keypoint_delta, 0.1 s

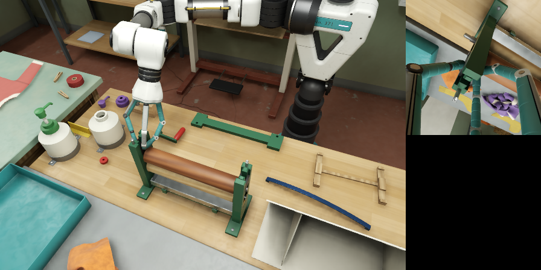R -211 627 526, -22 90 -38, 90 4 -44, 16, tips 0 -23 198, 4 9 195, -4 9 195. Base. Camera 830, -4 75 66, 100 5 0

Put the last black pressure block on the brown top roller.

R500505501495499500503499496t500531489i480478487m520477487 B500500500
